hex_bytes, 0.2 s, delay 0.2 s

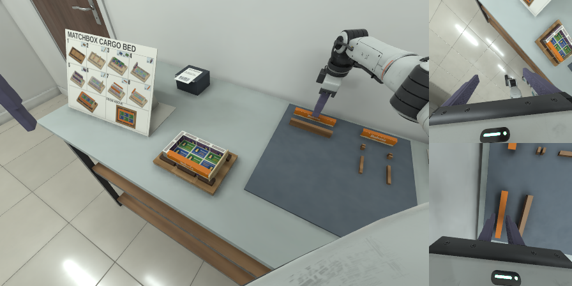R 393 476 595, 5 99 9, -50 10 -86, 30. L -380 223 223, 0 100 0, 93 0 38, 128. Base. Head -22 48. Camera 530, 0 74 67, 100 0 0

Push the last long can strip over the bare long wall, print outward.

7F5807867800800800C37800800800800800800000800800800800800
